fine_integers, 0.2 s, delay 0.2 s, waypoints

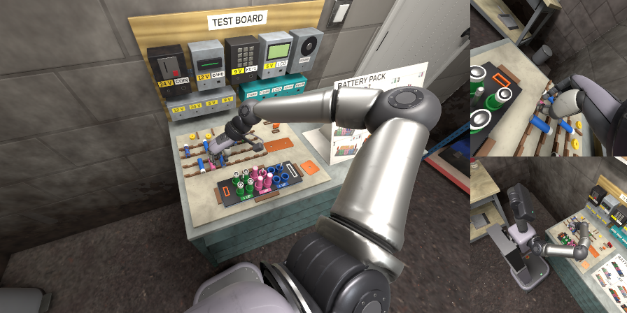R 443 -129 923, -3 3 -100, 18 98 3, 5, tips 13 27 105, 13 52 105, 5 37 62, -8 34 55. Base. Head -25 52. Camera 119 -34 1386, 56 -26 -79, -42 -91 0
44302,-12940,92333,-2803,-30994,-491,476,1289,2673,10476,1317,5166,10535,535,3651,6205,-843,3367,5526,0,0,0,-4379,9078

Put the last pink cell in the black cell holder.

45226,-11492,91489,-1664,-32728,113,457,1282,2639,10403,1307,5184,10591,535,3675,6162,-845,3389,5465,-15,-11,0,-4379,9076
